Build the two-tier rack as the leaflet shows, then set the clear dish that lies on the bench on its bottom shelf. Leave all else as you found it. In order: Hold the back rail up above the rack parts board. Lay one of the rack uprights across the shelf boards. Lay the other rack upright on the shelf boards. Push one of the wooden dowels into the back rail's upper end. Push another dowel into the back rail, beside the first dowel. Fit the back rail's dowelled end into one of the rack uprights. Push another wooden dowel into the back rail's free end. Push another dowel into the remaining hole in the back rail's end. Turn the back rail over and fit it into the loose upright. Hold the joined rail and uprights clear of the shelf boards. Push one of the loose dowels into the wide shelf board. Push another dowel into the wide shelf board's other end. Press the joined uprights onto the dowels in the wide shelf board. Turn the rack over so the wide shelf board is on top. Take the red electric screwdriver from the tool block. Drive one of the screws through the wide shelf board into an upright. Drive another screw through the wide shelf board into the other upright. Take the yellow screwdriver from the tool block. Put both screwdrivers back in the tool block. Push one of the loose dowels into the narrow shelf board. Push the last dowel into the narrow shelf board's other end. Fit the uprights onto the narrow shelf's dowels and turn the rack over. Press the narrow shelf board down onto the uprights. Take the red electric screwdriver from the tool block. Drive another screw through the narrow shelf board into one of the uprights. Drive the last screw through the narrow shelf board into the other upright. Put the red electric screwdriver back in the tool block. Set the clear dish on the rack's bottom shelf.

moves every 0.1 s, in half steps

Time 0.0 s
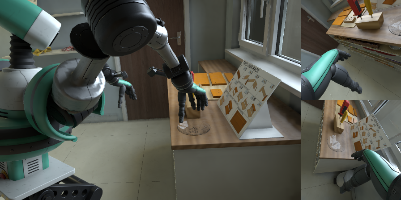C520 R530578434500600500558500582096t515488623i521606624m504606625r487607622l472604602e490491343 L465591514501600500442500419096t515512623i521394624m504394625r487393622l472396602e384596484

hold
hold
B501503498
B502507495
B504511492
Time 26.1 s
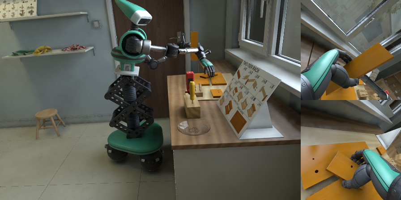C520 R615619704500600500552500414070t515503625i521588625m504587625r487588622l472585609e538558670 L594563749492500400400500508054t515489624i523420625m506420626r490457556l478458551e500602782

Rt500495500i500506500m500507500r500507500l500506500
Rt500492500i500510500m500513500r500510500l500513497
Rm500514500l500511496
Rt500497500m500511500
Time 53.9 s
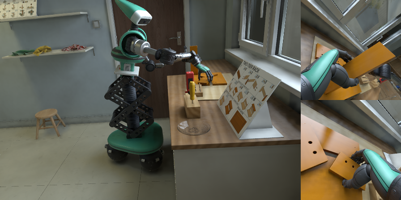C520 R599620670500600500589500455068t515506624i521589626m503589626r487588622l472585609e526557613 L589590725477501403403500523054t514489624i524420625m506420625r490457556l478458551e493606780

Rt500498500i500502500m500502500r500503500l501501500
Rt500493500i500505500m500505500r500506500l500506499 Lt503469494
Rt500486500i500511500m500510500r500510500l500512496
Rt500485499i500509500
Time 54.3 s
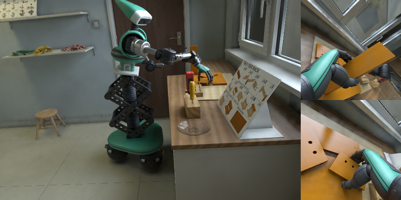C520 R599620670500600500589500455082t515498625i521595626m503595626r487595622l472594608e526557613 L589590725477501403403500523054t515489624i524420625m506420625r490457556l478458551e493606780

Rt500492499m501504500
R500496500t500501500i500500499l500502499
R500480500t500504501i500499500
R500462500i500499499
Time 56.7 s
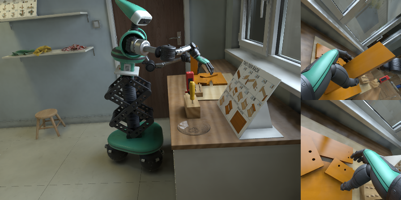C520 R599605670500600500589500455089t515495624i521599626m504599626r487600622l472599605e526552611 L589590725477501403403500523054t515489624i524420625m506420625r490457556l478458551e493606780

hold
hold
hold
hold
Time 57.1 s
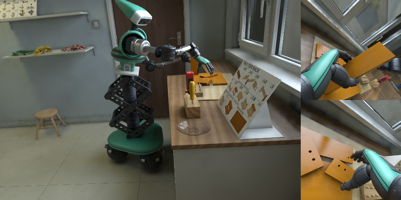C520 R599605670500600500589500455089t515495624i521599626m504599626r487600622l472599605e526552611 L589590725477501403403500523054t515489624i524420625m506420625r490457556l478458551e493606780

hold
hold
Lt504469494i498515498
hold
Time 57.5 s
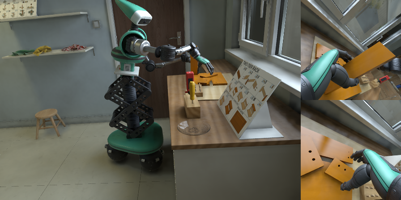C520 R599605670500600500589500455089t515495624i521599626m504599626r487600622l472599605e526552611 L589590725477501403403500523054t515489624i524420625m506420625r490457556l478458551e493606780

hold
hold
hold
hold
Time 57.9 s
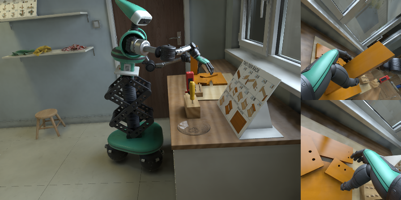C520 R599605670500600500589500455089t515495624i521599626m504599626r487600622l472599605e526552611 L589590725477501403403500523054t516489625i523420625m506420625r490457556l478458551e493606780

hold
hold
hold
hold
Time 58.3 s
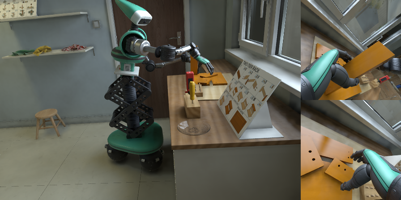C520 R599605670500600500589500455089t515495624i521599626m504599626r487600622l472599605e526552611 L589590725477501403403500523054t516489625i523420625m506420625r490457556l478458551e493606780

hold
hold
Lt502469494
hold
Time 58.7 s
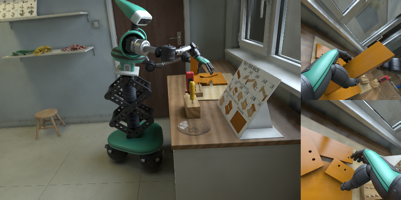C520 R599605670500600500589500455089t515495624i521599626m504599626r487600622l472599605e526552611 L589590725477501403403500523054t516489625i523420625m506420625r490457556l478458551e493606780

hold
Rt500499500i499501500m500494499r500498500
Rt500497500i497503500m500471492r500481498l500493503
Rt500495499i496505499m501451471r501452483l503466503
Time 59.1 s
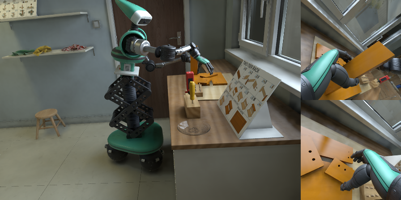C520 R599605670500600500589500455086t515493624i520601625m504587624r487593622l472597606e526552611 L589590725477501403403500523054t516489625i523420625m506420625r490457556l478458551e493606780

Rt500495499i496505498m502456457r502447458l507443482
Rt500496499i497503499m502477461r502467452l506453457
Rr501489469l503479457
Rm500499492l500498476
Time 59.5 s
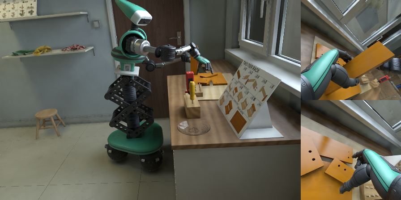C520 R599605670500600500589500455071t515488623i515605624m506543577r489541572l479538570e526552611 L589590725477501403403500523054t516489625i523420625m506420625r490457556l478458551e493606780

Rr501500498l500501491 Lt501469494i500515498
Rr501500498
R499500498500498500500t500502501i500494502r500500495l500501497
R488500479500490500500t500507502i500488502r500500496
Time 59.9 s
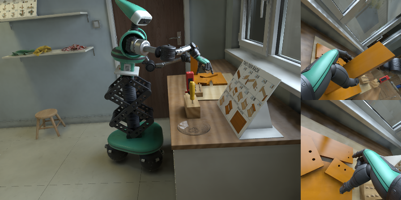C520 R599605670500600500589500455071t515488623i515604624m506543575r490540568l479539561e526552611 L589590725477501403403500523054t515489624i524420625m506420625r490457556l478458551e493606780

R475502456500478500500t500512501i500485500
R463502435502466499500t500513501i500489496
R455502421500458500500i499491489
R450504412500454500500i500489483
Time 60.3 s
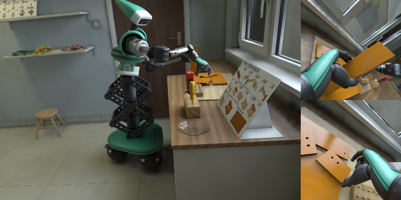C520 R591606658500600500597500476046t515503626i515586621m506543575r490540566l478539560e513550597 L589590725477501403403499523054t515489624i524420625m506420625r490457556l478458551e493606780

R447504409500454500500t500501497i501490487
R449504410500454500500t500505492i502490493
R451504416500456500500t500510485i501490499
R457504424500460500500t500511484i501488500
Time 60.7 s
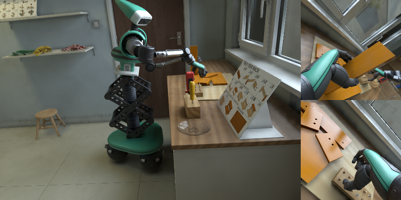C520 R580607639500600499599500510032t516510617i517571608m506543575r490540566l478539560e489545584 L589590725477501403403500523054t515489624i524420625m506420626r490457556l478458551e493606780

R461504429501464502500t501510489i501495500
R467512439501468502500t501510496i500495500
R474520452500474500500t501511499i500498500
R483532470500484500500t501510500i500498500
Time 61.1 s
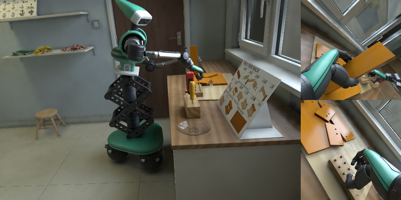C520 R573609627501600500594499533015t516524607i518564608m506543575r490540566l478539560e477541582 L589590725477501403403500523054t515489624i524420625m506420626r490457556l478458551e493606780

R493538488
R499528498t500501498i501494497m500500499r500500499l501500499
R500512500t500497500i500499500r499500500l501500500
Rt501502500r499500500
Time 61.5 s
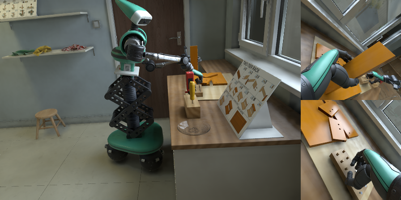C520 R572615625500600500594500535009t517528606i518561607m506543574r490540566l479539559e477541582 L589590725477501403403500523054t515489624i524420625m506420625r490457556l478458551e493606780

Rt501508497i501494497m500500499r500500499l500500499
Rt500501500i500501500m500500501r501500500l500499500
Rt500499501
Rr500500501l500500501
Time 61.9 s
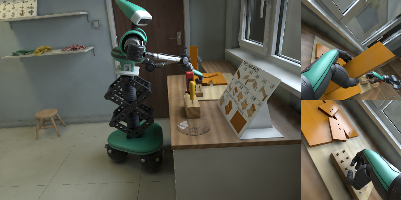C520 R572615625500600500594500535006t518531606i518561607m506543574r491540566l479539559e477541582 L589590725477501403403500523054t515489624i524420625m506420626r490457556l478458551e493606780

hold
hold
hold
hold
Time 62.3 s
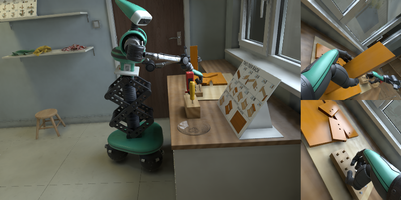C520 R572615625500600500594500535008t518531607i518563608m506543575r490540566l479539560e477541582 L589590725477501403403500523054t515489624i524420625m506420626r490457556l478458551e493606780

hold
R498508504
R499518508
R499522506
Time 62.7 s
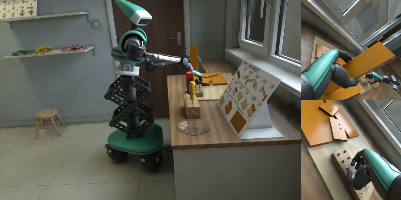C520 R572617626500600500594500535008t518531607i518563608m506543575r490540566l479539560e477542582 L589590725477501403403500523054t515489624i524420625m506420626r490457556l478458551e493606780

R500520500
R500516500
R500510500
R500506500
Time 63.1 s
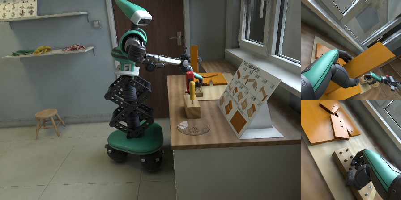C520 R572620626500600500594500535008t518531607i518563608m506543575r490540566l479539560e478543582 L589590725477501403403500523054t515489624i524420625m506420625r490457556l478458551e493606780

R500506500
Rt500501500
hold
Lt503469494i498515498
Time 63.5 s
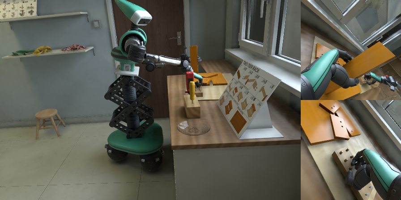C520 R572621626500600500594499535007t518531606i518563607m506543575r490540566l479539560e479543582 L589590725477501403403500523054t515489624i524420625m506420626r490457556l478458551e493606780

hold
hold
Ri500501501
Ri499501501
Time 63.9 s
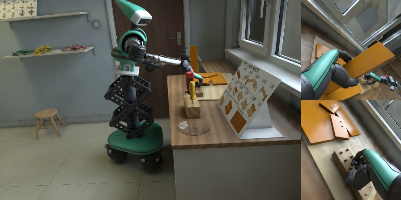C520 R572621626500600500594499535007t518531606i518563607m506543575r490540566l479539560e479543582 L589590725477501403403500523054t515489624i523420625m506420626r490457556l478458551e493606780

R497502500
R497496500i500500501
Rt500505500i500496501
hold
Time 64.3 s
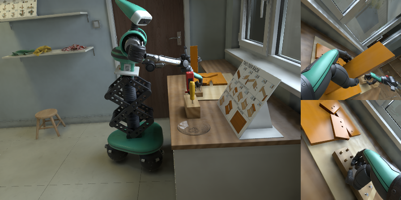C520 R572620626500600500594500535005t518533606i518562608m506543574r490540566l479539560e478543582 L589590725477501403403500523054t515489624i523420625m506420625r490457556l478458551e493606780

Ri501495500
Ri501494499
R500498500i501494499
Rt500497500i500499500
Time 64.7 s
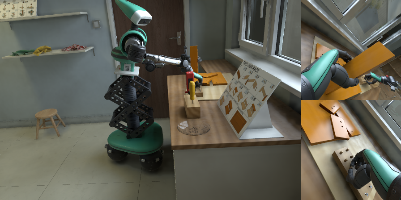C520 R572620626500600500594500535000t517536606i519556608m506543574r490540566l479539560e478543582 L589590725477501403403500523054t515489624i523420625m506420626r490457556l478458551e493606780

Rt500500499i500499499m500501498r500500498l500500498
Rm500500497r500500497
Rt500502499i500497499m500500497r500500497l501500497
R500496500m500500497r500500497
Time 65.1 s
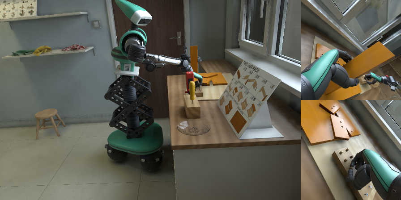C520 R572620626500600500594500535000t517535606i519555608m506543572r490540564l479539558e478543582 L589590725477501403403500523054t515489624i523420625m506420625r490457556l478458551e493606780

Rm500500497r500501498l500501498
R498496501t500502499r500501498
R498492501l500501499
R500484500
